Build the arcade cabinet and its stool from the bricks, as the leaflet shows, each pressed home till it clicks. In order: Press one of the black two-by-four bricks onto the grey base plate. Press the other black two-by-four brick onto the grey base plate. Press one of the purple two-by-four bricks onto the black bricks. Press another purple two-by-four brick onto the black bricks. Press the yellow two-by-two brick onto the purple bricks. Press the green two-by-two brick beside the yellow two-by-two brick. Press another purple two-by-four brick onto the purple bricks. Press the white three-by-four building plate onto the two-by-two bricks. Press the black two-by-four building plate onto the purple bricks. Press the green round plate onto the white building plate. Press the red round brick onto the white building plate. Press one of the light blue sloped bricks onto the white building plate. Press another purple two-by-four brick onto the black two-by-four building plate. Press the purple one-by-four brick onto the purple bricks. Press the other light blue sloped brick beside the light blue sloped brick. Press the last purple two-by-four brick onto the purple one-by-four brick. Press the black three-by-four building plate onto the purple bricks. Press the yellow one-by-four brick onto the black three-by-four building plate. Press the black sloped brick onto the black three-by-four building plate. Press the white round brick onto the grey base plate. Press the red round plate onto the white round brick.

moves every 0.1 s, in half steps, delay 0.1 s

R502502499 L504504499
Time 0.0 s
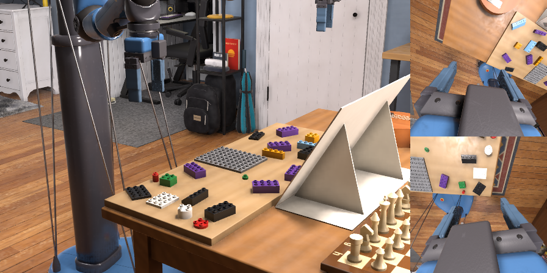C518 R464574555500600499461500408094e426541619 L593558710500600500461500408094e519524717

L504504499 B502500496
R503504500 B509499486
B517499472
B524498461
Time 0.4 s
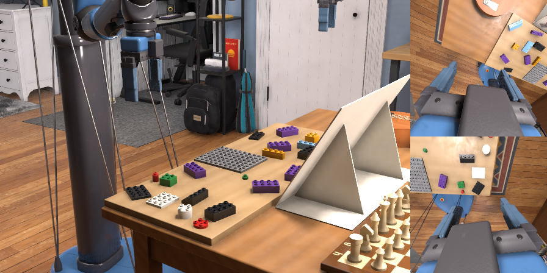C518 R462573554501600499458499409094e426541618 L595557705501600499458500409094e521524715

B528497453
B530497450
B529497451
R498502499 B526497457
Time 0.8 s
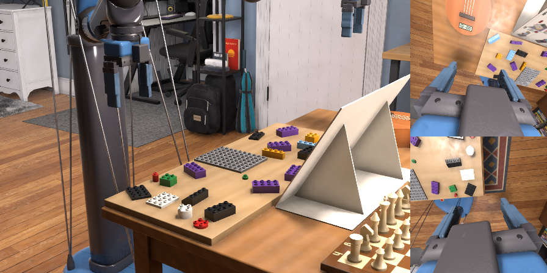C518 R455574543500600500445500416094e428541613 L609558673500600500445500416094e535524696

B520498466
B512499479
hold
hold
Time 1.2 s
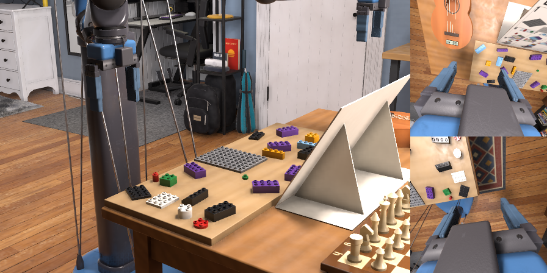C518 R449574537500600500438500421094e429541609 L613558653500600500438500421094e544524680

hold
hold
hold
hold
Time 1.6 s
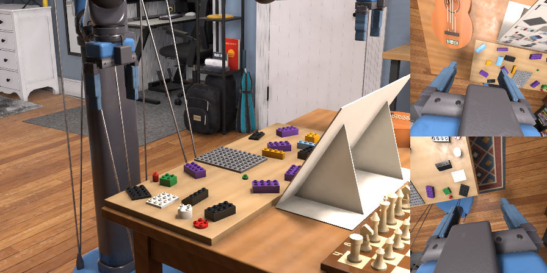C518 R449574538500600499438500421094e428541609 L613558655500600500438500421094e544524680

R503506495 L503506495
R501514498e496512512 L501514498e488520506
R502528501e496528512 L502530501e490536508
R502544501e495540514 L503544500e490548508
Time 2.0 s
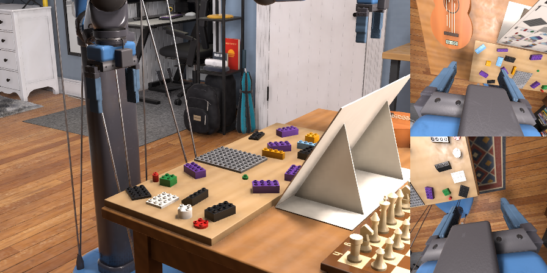C518 R449576537500600499438500421094e429542609 L613560654500600500438500421094e544524680

R501554498e494542515 L504554498e488552506
R502552497e495542514 L505554496e488550506
R502546497e496540512 L504548498e490550508
R502542497e496540512 L504542498e491548506
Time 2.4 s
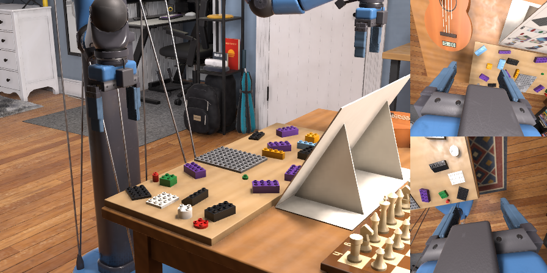C518 R449586538500600500438500421094e428551609 L613571654500600500438500421094e543534680

R501542498e496540512 L503542500e491548506
R501540498e496540512 L503540500e491548506
R503534500e497540508 L503534500e491546506
R503520500e497530508 L502520497e494536505
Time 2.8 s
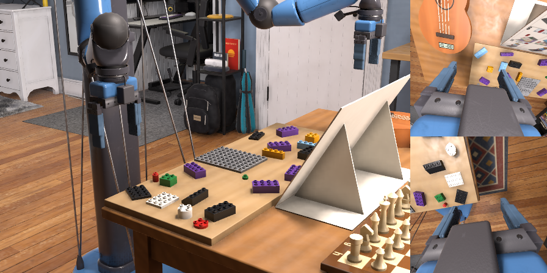C518 R449595538500600499438500421094e428559609 L613579654500600500438500421094e543542680

hold
hold
hold
R501504498 L503506500
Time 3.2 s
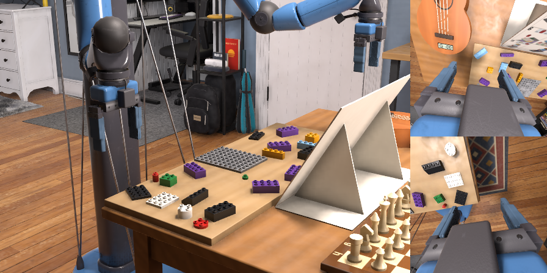C518 R449596537500600499438500421094e428563609 L613580654500600500438500421094e544546680

R502504497500500500474 L503506500500500500460
R523512494500502500500 L489518488500514500460
R552526492502506501500 L468536473500536500460
R579540489502508501500 L451552458502554501460
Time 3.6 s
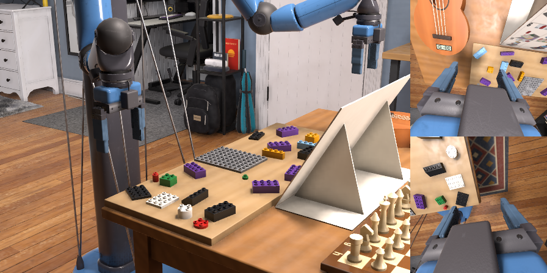C518 R452597537500600499437500422092e429563608 L611582653500600500432500427082e542547680

R598548483500510500500 L440562450502566501469
R608550483501512498500 L433566446500574500500
R609552484501512498500 L432568447500574500500
R609552484498512499500 L432568447500574500500
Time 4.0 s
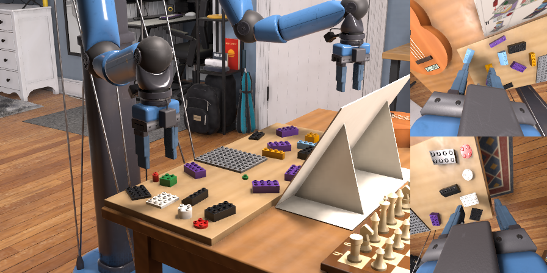C518 R476608534499600501430500428068e436562599 L595597641500600500403500476043e529554679

R608552485498512499500 L432570447499574502500
R601552485500510497500 L432570447499574502500
R591552486500510497500 L432570447500572500500
R567550488 L435570450500570500500
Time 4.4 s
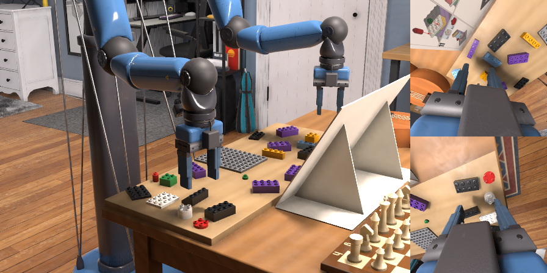C518 R496618531499600500426500433068e445559592 L581609631500600500403500526043e521556678

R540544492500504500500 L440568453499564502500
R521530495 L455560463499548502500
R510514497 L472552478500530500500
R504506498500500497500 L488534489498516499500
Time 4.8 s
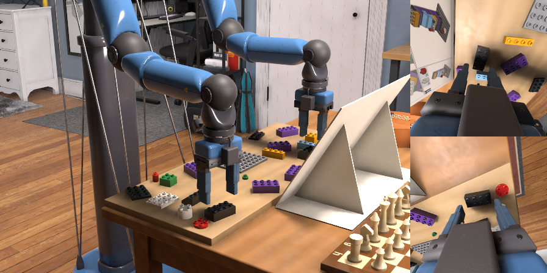C518 R503625530499600500424500435068e452555587 L569623622500600501422499563043e515558677

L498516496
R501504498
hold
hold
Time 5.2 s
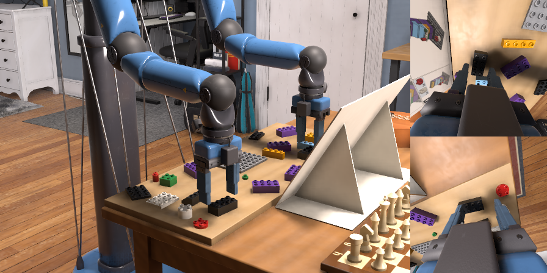C518 R503625530500600500424500436068e452556587 L568625621500600500425500567043e515558677

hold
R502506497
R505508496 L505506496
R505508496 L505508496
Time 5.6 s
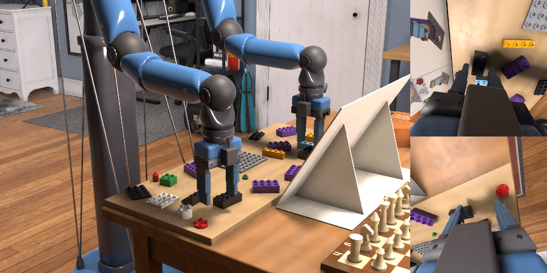C518 R503625530500600500424500436068e452556587 L568625621500600500425500566043e515558677

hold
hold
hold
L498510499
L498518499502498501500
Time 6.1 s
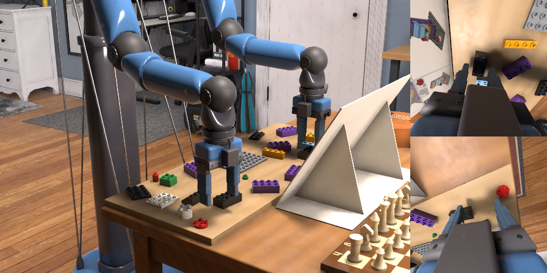C518 R504626530500600500424500436068e452555587 L569626621500600500425500566043e515558677

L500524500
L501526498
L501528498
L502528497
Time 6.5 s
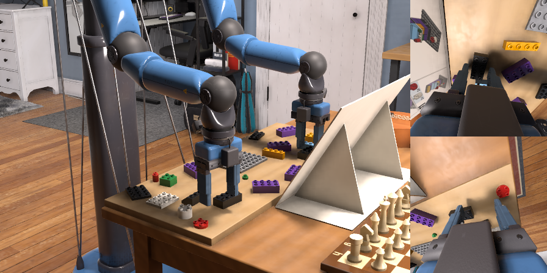C518 R504626530500600500424500436068e452555587 L568630621500600501425500566043e515558676

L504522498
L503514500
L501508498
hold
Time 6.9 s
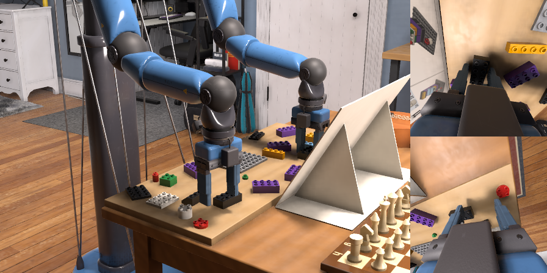C518 R504626530500600500424500436068e452555587 L568633621500600500425500566043e516557676

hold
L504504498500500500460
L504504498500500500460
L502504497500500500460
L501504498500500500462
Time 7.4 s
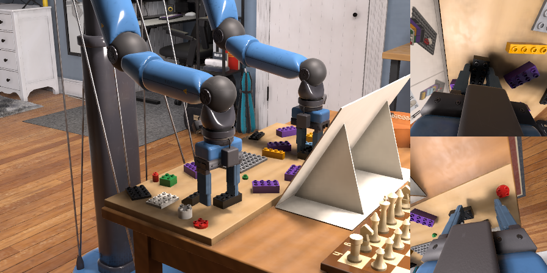C518 R504626530500600500424500436068e452555587 L568634621500600500425500566032e516557676

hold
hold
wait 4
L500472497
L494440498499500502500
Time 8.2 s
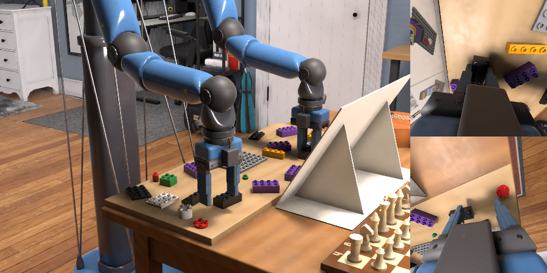C518 R504626530500600500424500436068e452555587 L568634621500600500425500566031e516557676

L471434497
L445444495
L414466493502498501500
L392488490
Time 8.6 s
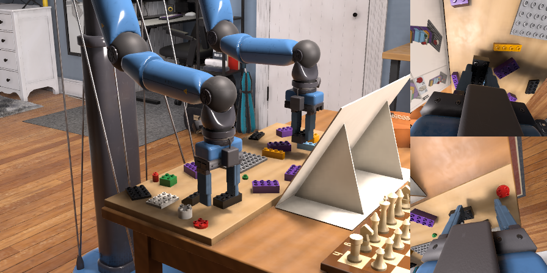C518 R504626530500600500424500436068e452555587 L561620621500600500425500566031e510560680

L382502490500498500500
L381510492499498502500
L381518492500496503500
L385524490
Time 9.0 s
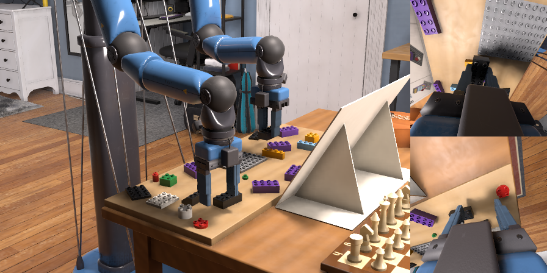C518 R503626530500600500424500436068e452555587 L536618619501600500423501564031e499563688

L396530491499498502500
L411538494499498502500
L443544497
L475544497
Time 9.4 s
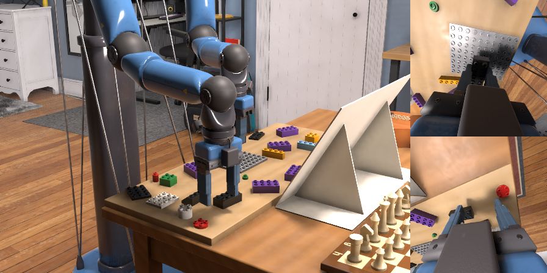C518 R504626530500600500424500436068e452555587 L514624618501600500422500563031e495563694

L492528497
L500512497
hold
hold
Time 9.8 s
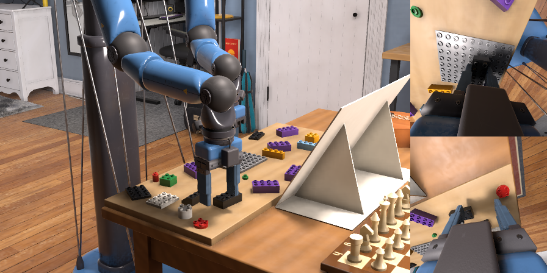C518 R504626530500600500424500436068e452555587 L510629618500600500422500562031e495563694

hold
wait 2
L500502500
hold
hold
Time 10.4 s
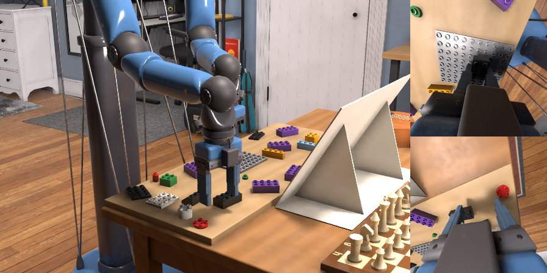C518 R504626530500600500424500436068e452555587 L510629618500600500422500563031e494563694

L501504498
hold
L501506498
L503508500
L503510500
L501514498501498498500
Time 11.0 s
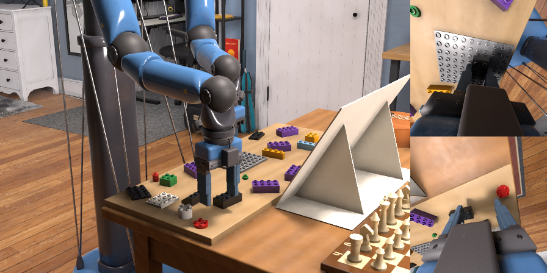C518 R504626530500600500424500436068e452555587 L510630618500600500422500563031e494563694

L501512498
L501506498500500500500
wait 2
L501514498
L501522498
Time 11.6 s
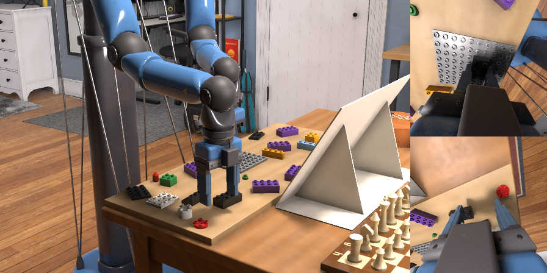C518 R504626530500600500424500436068e452555587 L510631618501600500422500562031e494563694

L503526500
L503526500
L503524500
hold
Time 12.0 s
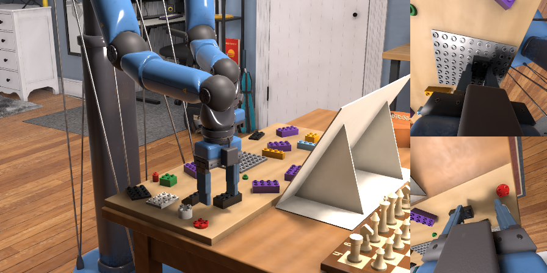C518 R503625530501600500424500435068e452555587 L510632618501600500422500562031e495563694

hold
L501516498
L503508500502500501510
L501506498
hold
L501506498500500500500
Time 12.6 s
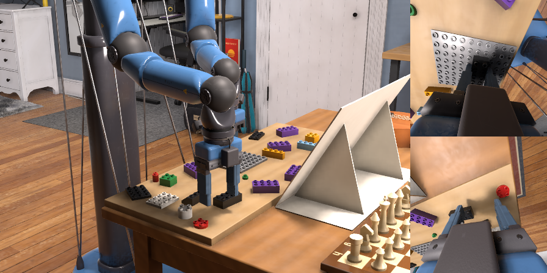C518 R504626530500600500424500436068e452556587 L510632618500600500422500562031e495563694

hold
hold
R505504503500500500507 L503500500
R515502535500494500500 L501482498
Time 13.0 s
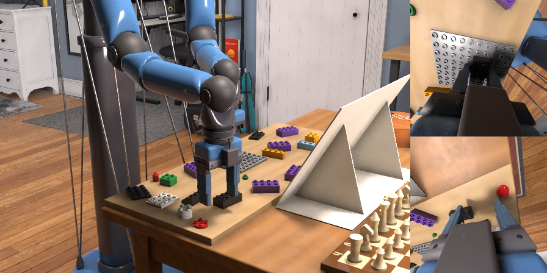C518 R504626530500600500424500436068e452555587 L510632618500600500422500562041e495563694

R526498564500490503500 L503464500499496502500
R526502567499490502500 L514460505499480502500
R521508554500492500500 L525466513500462500503
R514510529 L535478517500446500500
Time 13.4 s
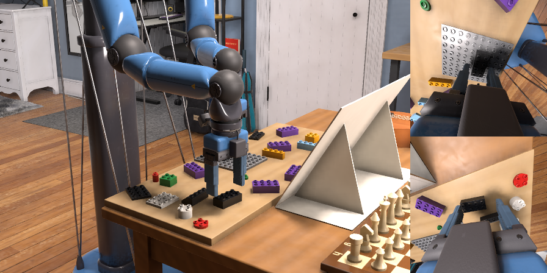C518 R508625543500600499428499431075e451558593 L512624619500600500416500554041e494563695

L543488518500434500500
L546492518502428501500
R502504497 L545494519502428501500
L544494521501430498500
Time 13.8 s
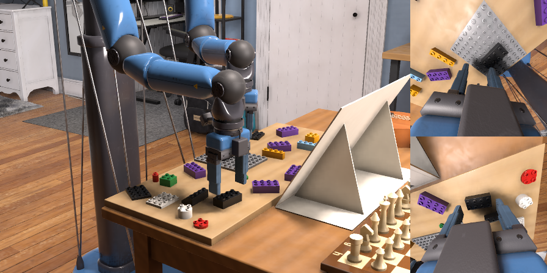C518 R509626545500600500429500430075e450558595 L521621623499600500400499506044e494563697

L544496521501430498500
L547496521500428500500
L547496521500428500500
L545498519500428500500
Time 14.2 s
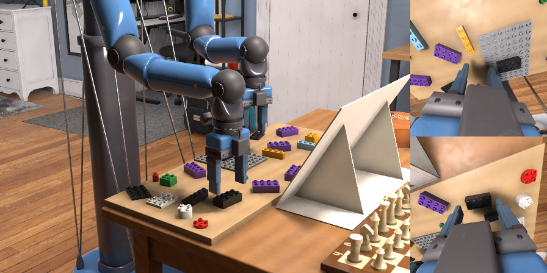C518 R509625545500600500429500430075e450558595 L530619628500600499412499453044e494563697

L545498519501430498500
L544498521501430498500
L544498521500430500500
L545500519500428500500
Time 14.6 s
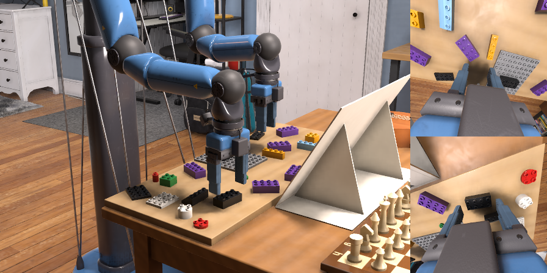C518 R509625545500600500429500430075e450558595 L540618633500600500449500414044e495563697

L545500519500430500500
L541504519500434500500
L537508516500440500500
L528516512501456498500
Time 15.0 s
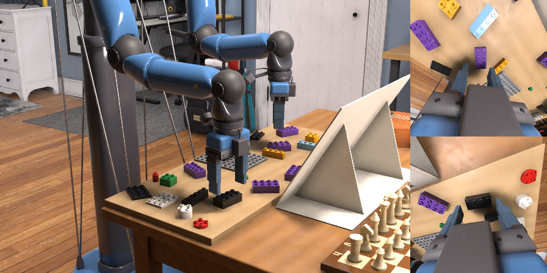C518 R509625545500600500429500430075e450558595 L549618638500600499499499400044e496563696

L517522507501474498500
L508518503502488501500
L506508499500496500500
hold
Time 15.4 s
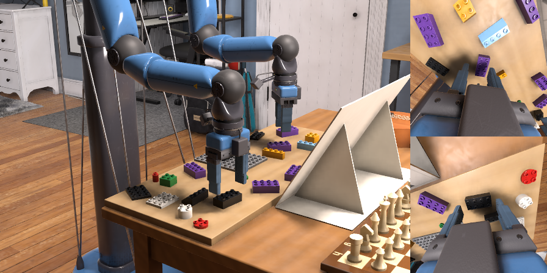C518 R509625545500600500429500430075e450558595 L552620639500600500517500401044e498563695

hold
R503516500
R503530500
R500534500
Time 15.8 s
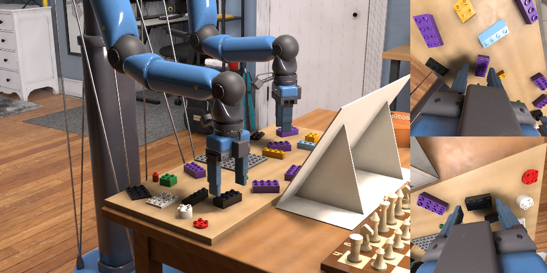C518 R509627545500600500429500430075e450558595 L552620639501600500517499401044e497563695

R501530498
R501526498
R503520500
R504514498
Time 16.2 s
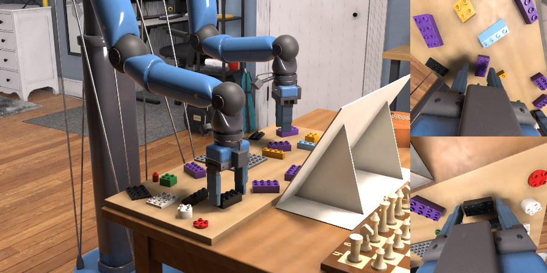C518 R509633545500600500429500430075e451558594 L552620639501600500516499401044e497563695

R502510497
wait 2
R503504500500500500460
R503504500500500500460
R501504498500500500460
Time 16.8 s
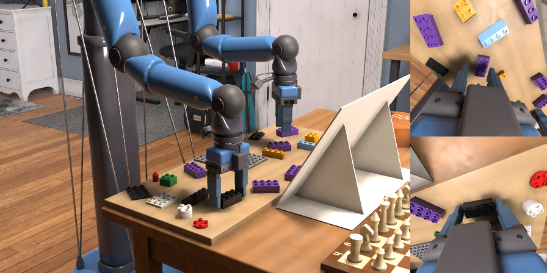C518 R509634545500600500429500430075e451558594 L552620639501600500516499401044e497563695

hold
R503506500500500500460
R503506500500500500490
R503506500500500500490
R502506497500500500490
